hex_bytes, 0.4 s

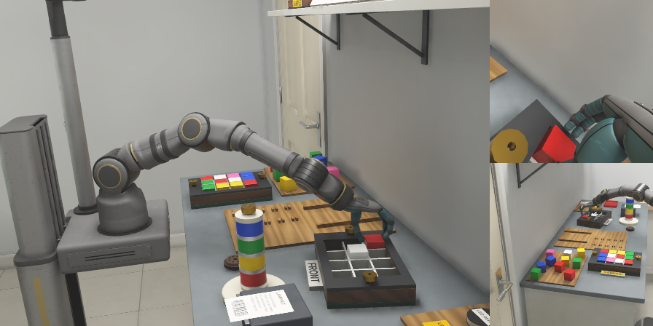R 269 517 1094, 21 98 0, 98 -21 -3, 42, tips 12 11 105, 18 65 106, 3 66 105. Base. Camera 1493, -2 28 96, 100 7 0

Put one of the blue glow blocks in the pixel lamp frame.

80E84F6748008008003B0800794800800887800800875800800800800
